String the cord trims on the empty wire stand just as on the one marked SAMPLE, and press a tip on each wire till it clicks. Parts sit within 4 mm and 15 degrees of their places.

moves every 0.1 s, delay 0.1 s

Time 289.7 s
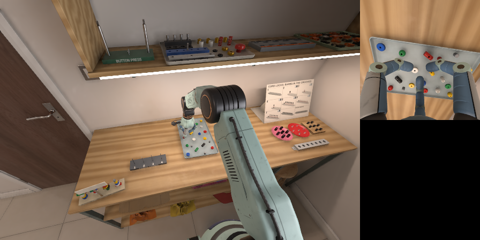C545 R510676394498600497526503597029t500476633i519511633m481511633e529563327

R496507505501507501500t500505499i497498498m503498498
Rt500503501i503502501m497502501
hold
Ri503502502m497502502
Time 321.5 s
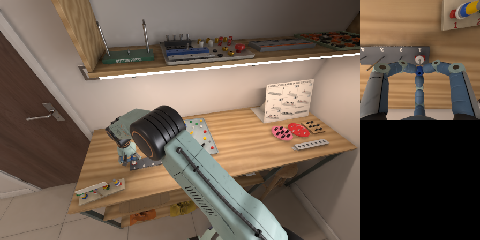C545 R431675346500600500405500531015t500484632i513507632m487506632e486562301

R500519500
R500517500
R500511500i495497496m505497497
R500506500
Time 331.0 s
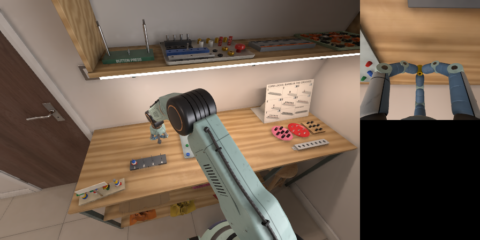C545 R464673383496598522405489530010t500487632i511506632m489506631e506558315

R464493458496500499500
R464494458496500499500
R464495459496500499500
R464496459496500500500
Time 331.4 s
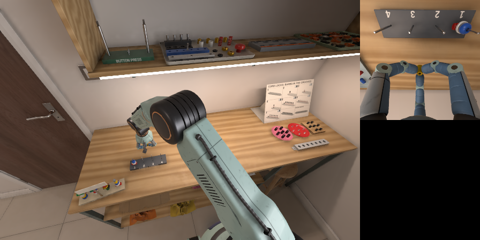C545 R448670365497599517405492530010t500486632i512506632m489506631e498554307

R466498460497500500500
R469499463498500500500
R477499473
R486499484499500500500
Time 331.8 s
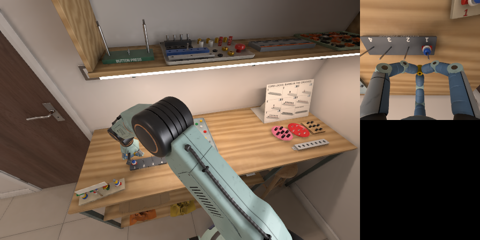C545 R434669349498599514405493531010t500486632i512506632m489506631e490554299

R494500493
hold
R500500500
hold
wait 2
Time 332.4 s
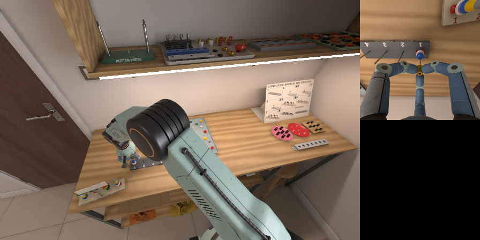C545 R431669346498599513405494531010t500486632i512506632m489506631e488554297

Rt500506496m503498499
hold
hold
R500501500
R499503500
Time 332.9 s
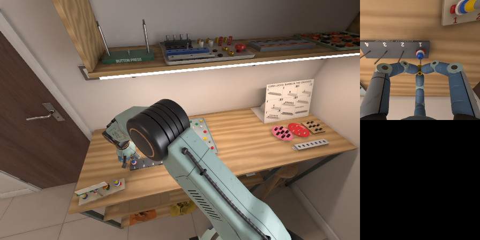C545 R431669346497599513405494531009t500487632i511505631m489506632e488554297

R499505500i493497495m505497497
R499506500
R499506500
R499506500
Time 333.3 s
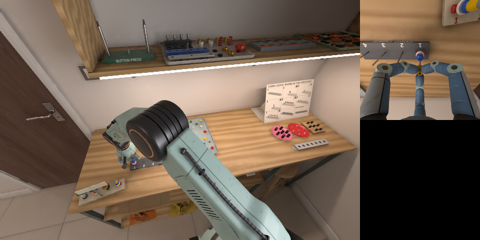C545 R431671346498599513405494531009t500487632i511505632m489506633e488555297

R500505500
R500506500
R500505500
hold
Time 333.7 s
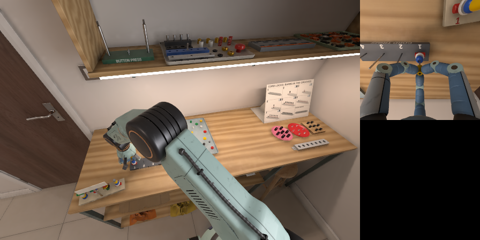C545 R431673346498599513405494531009t500487632i511505631m489506633e487557298

hold
Ri494497497
hold
R500502501
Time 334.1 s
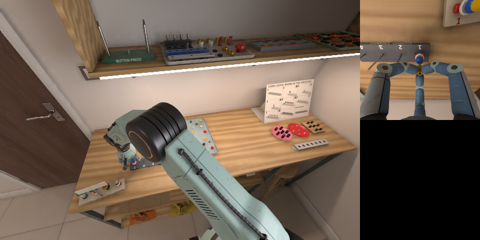C545 R431674346497599513405494531009t500487632i511505631m489506633e487557298

R500507501
R500511501
R500512501
R500509501
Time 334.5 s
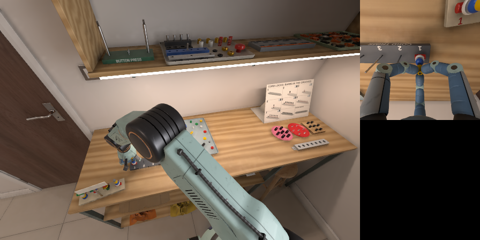C545 R431676346498599513405494531009t500488632i511505632m489506633e486558298

hold
hold
hold
R500500500t500504497i493498496m506496496
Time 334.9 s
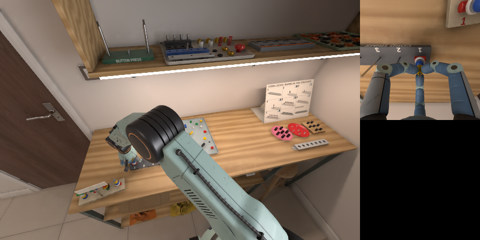C545 R431678346497599513405494531009t500488631i511505632m489506633e485560299

hold
hold
hold
Rt500503498i494498496m505497496
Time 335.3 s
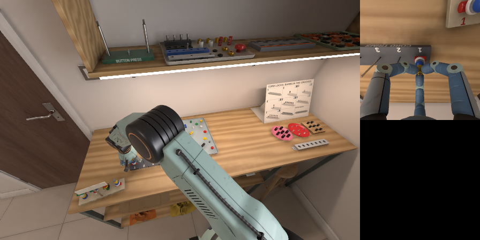C545 R431678346497599513405494531009t500488631i511506632m489506633e486560299

R500501501t500501499i498499498m502499498
Rt500499500i501500500m499500500
Rt500497500i503502500m498502500
Rt500495500i504503500m496502500
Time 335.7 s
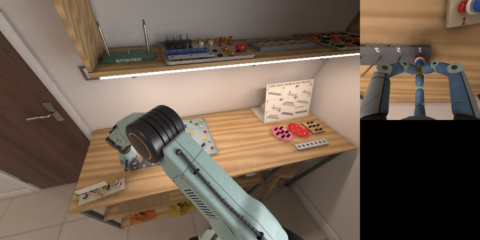C545 R431678346497599513405494531010t500487631i511505632m488506632e486560299

hold
Rm497502500
Rt500499501i501501501
Ri501501501
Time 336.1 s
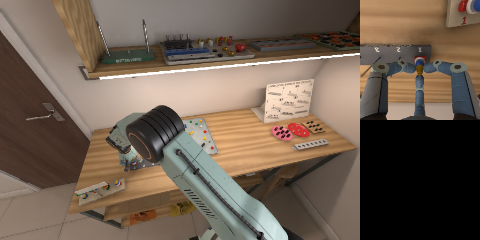C545 R431678346497599513405494531020t500482632i515508632m484509632e486560299

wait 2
R500493500
R500484500
R500469500
R501458501
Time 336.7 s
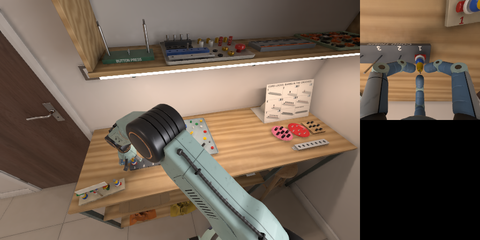C545 R431675346497599513405494531021t500482632i516509632m484509632e487558298

R508457508
R518464518500499500500
R528484528500498499500
R535501536501498499500
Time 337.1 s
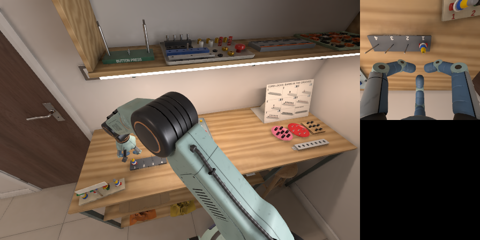C545 R435658350497599513405493530021t500482632i516509632m484509632e493548296

R538510538501498500500
R539511539502497500500
R539511538503496499500
R540512539503496499500
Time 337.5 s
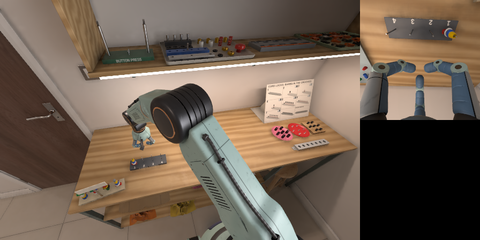C545 R451660365497599514404493526021t500482632i516509632m484509632e501548304

R538511539503497500500
R538511539503496500500
R539511538503496499500
R539511538503496499500
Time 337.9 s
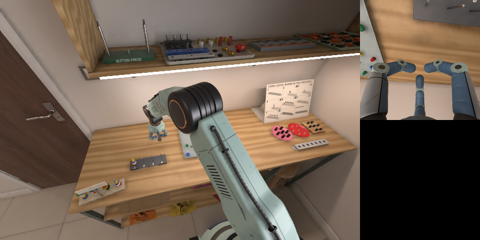C545 R468665383496598518402493520021t500482632i516509632m484509632e509552313

R539510539503496499500
R538511539503496499500
R538511538503496499500
R539511538504496499500
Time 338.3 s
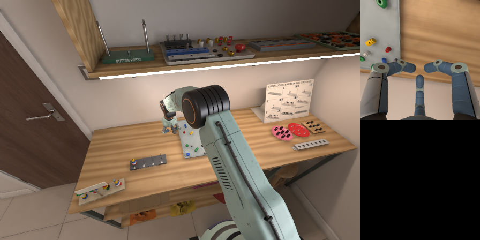C545 R483669397496598521401493515021t500482632i516509632m484509632e517559321

R539511538504496499500
R539511539503496499500
R539511539503497499500
R539511539503497499500
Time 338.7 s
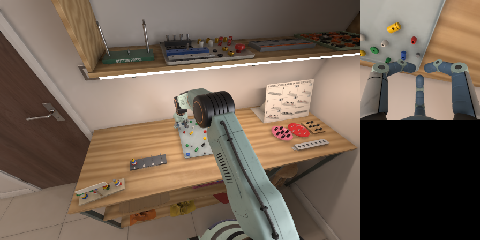C545 R502675416496597525400494507021t500482632i516509632m484509632e525569329

R536510536
R533510533502498500500
R525508525
R515504516
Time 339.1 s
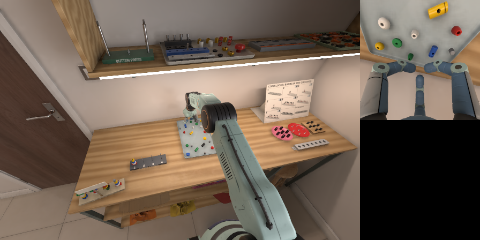C545 R518679431496596527400495503021t500482632i516509632m484509632e534585336

R507502508
hold
hold
hold
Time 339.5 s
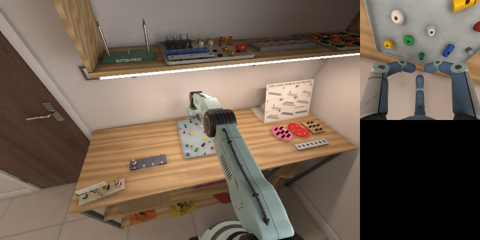C545 R522681436496596527400495503021t500482632i516509632m484509632e536592337

hold
hold
hold
R500506500
R500514500
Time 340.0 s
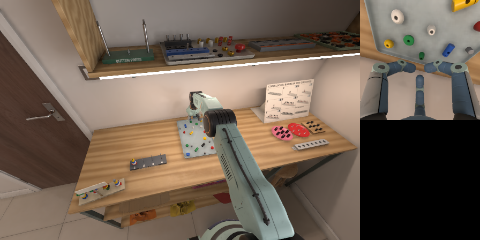C545 R522681436496596528400495503021t500482632i516509632m484509632e536592337

R500520500
R500521500
R500518500501500500500
R500515500
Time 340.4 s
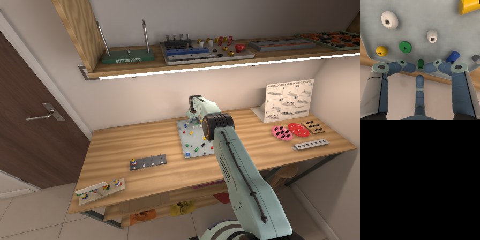C545 R522689436496596528400495503021t500482632i516509632m484509632e536598337

R500509500
hold
hold
hold
Rt500505500i496498500m504498500
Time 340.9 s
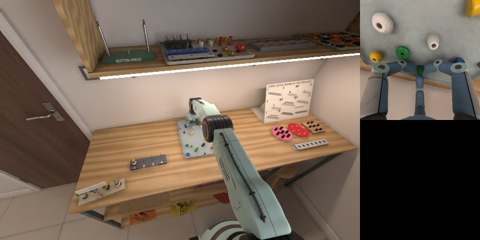C545 R522692436496596528400495503021t500482632i516509632m484509632e536601338

hold
Rt500505500i496498500m504498500
Rt500504500i496498500m504498500
Rt500501500i496498500m504498500
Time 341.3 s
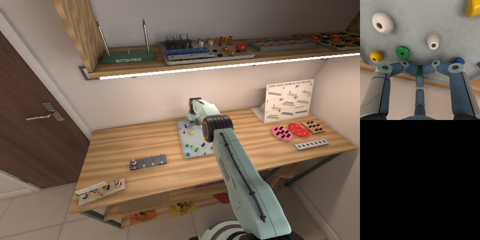C545 R522692436496596528400495503012t500487632i512507633m487507633e536601338

Rt500500499i498498498m502499498
Rt500502497i495497495m505497495
Rt500505496i493496494m507496494
R500500500m506497496
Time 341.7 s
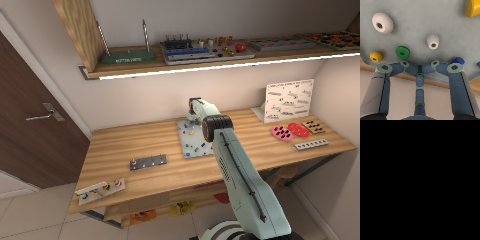C545 R522692436496596528400495503010t500487632i511506632m489506631e536601338

hold
Rm505497497
hold
hold
R500493500
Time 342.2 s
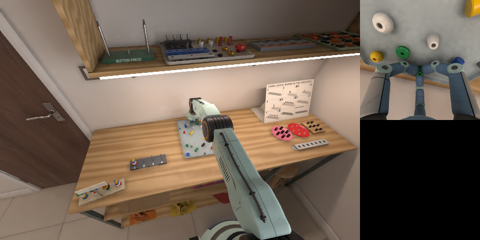C545 R522692436496596528400495503010t500487632i511506632m489506631e536601338

R498485498
R491478490
R482475479499500500500
R472479468498501500500
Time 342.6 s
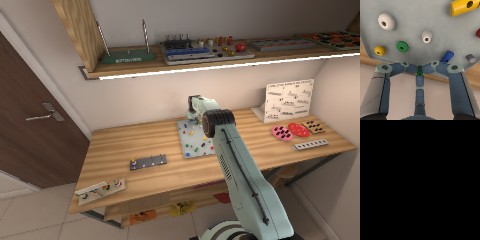C545 R520685433496596528400495503010t500487632i511506632m489506631e535593337

R467488462498503500500
R464492460498503500500
R463492459497503500500
R463492458496504500500
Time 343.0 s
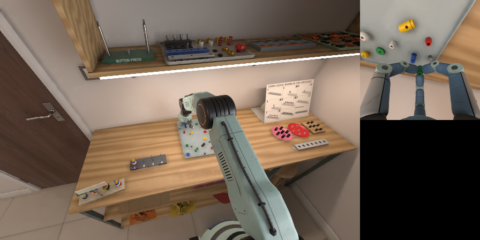C545 R505679417497596527400495507010t500487632i511506632m489506631e528573331

R464492458496504500500
R464492459496504500500
R463493459496505500500
R463493459496505500500
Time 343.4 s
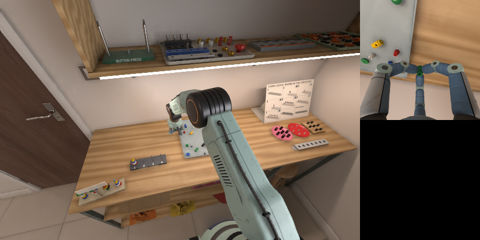C545 R489676399498597522401495513010t500487632i511506632m489506631e519562323

R464492459496505500500
R464492459496505500500
R464493459496504500500i494495495m504497498
R463493459496504500500
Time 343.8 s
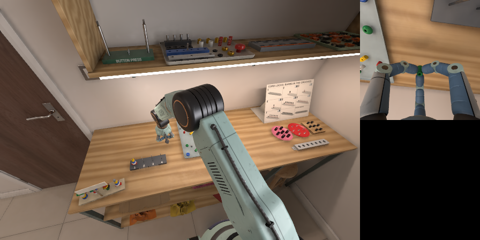C545 R475673383500598518402496520010t500487632i511506632m489506631e510555315

R463493459497504500500
R464495459497504500500
R464496459497504500500
R465498461497503500500
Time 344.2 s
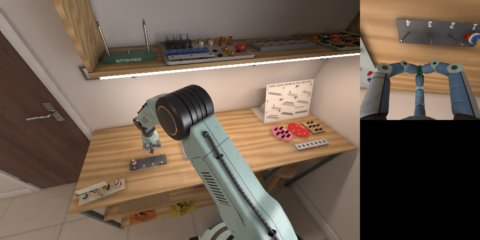C545 R457670363501599514404497527010t500487632i511506632m489506632e501551307

R469499465498502500500
R477499474498502500500
R485499483
R493500492
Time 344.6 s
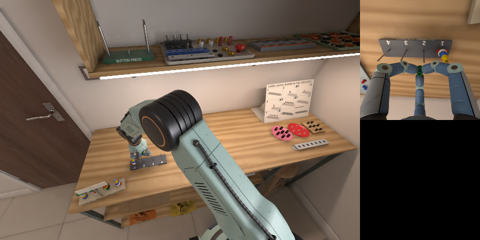C545 R446669350502599511405498531010t500487632i511506632m489506632e494550300

hold
hold
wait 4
R500501500
R500503500
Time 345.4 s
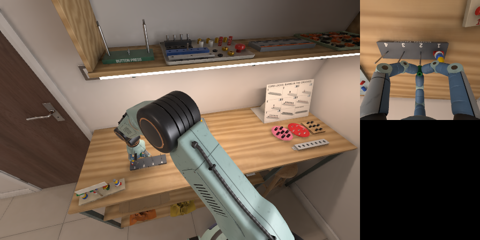C545 R444669349502599511405498531010t500487632i511506632m489506632e493550299

R500504500
R500505500
R500505500
R500505500
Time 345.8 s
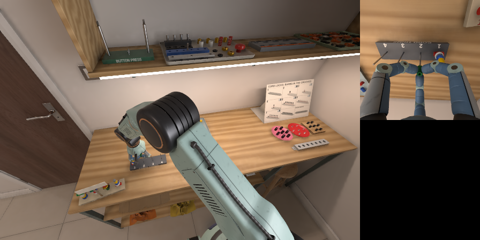C545 R444671349502599511405498531010t500487632i511506632m489506632e493551299

R500504500
R500504500
R500504500
R500504500
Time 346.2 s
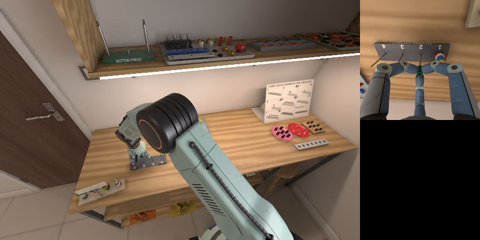C545 R444673349502599511405498530010t500487632i511506632m489506632e492552300

R500503500
R500502500
hold
hold
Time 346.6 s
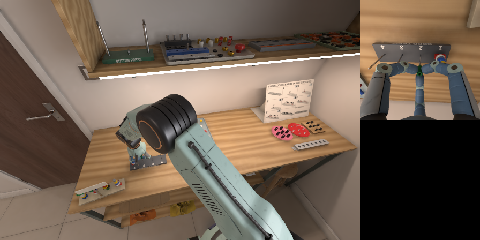C545 R444674349502599511405498530010t500487632i511506632m489506632e492553300

Rt500505496m503497498
R500502500
R500506500
R500513500
R500519500
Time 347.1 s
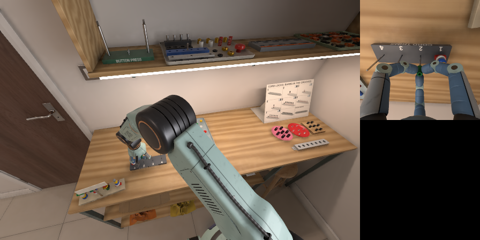C545 R444676349502599511405498530010t500487632i511506632m488506632e492554301

R500523500
R500524500
R500520501
R500515501
